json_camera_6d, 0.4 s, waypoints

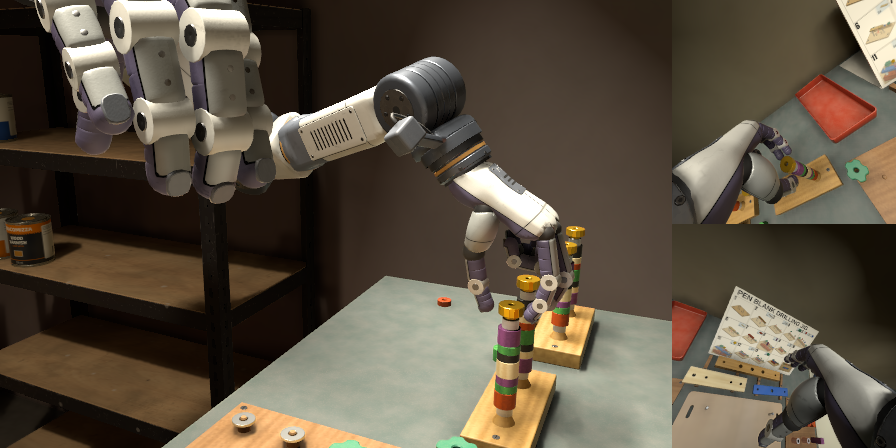R -74 -34 258, 0 97 25, 69 18 -70, 96, tips 15 -12 123, 21 106 124, 4 106 125, -13 107 122, -28 104 102. L 172 78 627, 0 97 25, -91 -10 40, 30, tips 15 -24 124, 24 -69 125, 6 -69 125, -10 -40 65, -22 -40 58. Camera 387, 0 -97 -25
{"right": {"position": [-0.074, -0.034, 0.258], "rotation": [0.722, -0.178, 0.668, 0.692, 0.180, -0.699], "gripper": 0.096, "thumb": [0.015, -0.012, 0.123], "index": [0.021, 0.106, 0.124], "middle": [0.004, 0.106, 0.125], "ring": [-0.013, 0.107, 0.122], "little": [-0.028, 0.104, 0.102]}, "left": {"position": [0.172, 0.078, 0.627], "rotation": [-0.415, 0.222, -0.882, -0.910, -0.103, 0.402], "gripper": 0.030, "thumb": [0.015, -0.024, 0.124], "index": [0.024, -0.069, 0.125], "middle": [0.006, -0.069, 0.125], "ring": [-0.010, -0.040, 0.065], "little": [-0.022, -0.040, 0.058]}}

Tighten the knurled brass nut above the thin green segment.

{"right": {"position": [-0.074, -0.034, 0.258], "rotation": [0.725, -0.178, 0.665, 0.688, 0.181, -0.702], "gripper": 0.096, "thumb": [0.015, -0.012, 0.123], "index": [0.021, 0.106, 0.124], "middle": [0.004, 0.106, 0.125], "ring": [-0.013, 0.107, 0.122], "little": [-0.028, 0.104, 0.102]}, "left": {"position": [0.173, 0.078, 0.625], "rotation": [0.458, 0.219, -0.861, -0.889, 0.114, -0.444], "gripper": 0.031, "thumb": [0.015, -0.024, 0.124], "index": [0.024, -0.070, 0.125], "middle": [0.006, -0.070, 0.126], "ring": [-0.010, -0.040, 0.066], "little": [-0.022, -0.040, 0.059]}}
